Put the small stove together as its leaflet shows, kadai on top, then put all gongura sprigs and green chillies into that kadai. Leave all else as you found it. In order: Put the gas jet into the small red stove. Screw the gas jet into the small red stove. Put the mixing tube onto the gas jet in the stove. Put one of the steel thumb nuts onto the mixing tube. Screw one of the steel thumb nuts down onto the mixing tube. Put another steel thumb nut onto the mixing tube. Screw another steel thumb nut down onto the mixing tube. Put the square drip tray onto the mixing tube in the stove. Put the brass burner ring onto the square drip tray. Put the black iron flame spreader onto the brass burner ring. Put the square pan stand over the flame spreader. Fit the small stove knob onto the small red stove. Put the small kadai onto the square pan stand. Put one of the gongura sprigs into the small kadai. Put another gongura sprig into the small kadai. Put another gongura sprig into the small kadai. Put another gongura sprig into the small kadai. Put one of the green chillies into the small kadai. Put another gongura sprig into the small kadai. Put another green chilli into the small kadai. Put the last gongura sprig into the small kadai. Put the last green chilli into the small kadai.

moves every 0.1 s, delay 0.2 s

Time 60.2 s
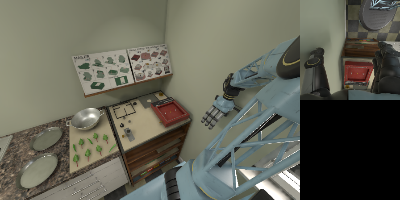C539 R610642379501600499411500455152t500408676i530590678m500590678r470590678e570512290

hold
R497500501t500503500i500497500m500497500r500497500
R494500504500498500500t500507500i500493500m500493500r500493500
R489500508500497500500t500510500i500490500m500490500r500490500
R484500512500496500500t500510499i500490499m500490499r500490499
R479500515500494500500t500509499i500490499m500490499r500490499
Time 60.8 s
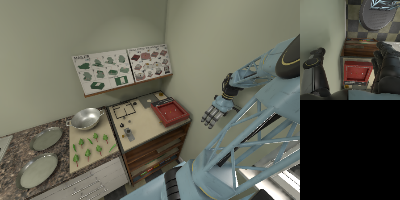C539 R609642380501600499412500453148t500413677i530584679m500584679r470584679e570511291

R475500517500493500500t500507500i500490500m500490500r500490500e494499510
R471500520500491498500t500506500i500490500m500490500r500490500
R469500523501488496500t500507500i500490500m500490500r500490500
R469499524502485494500t500507500i500489500m500489500r500489500
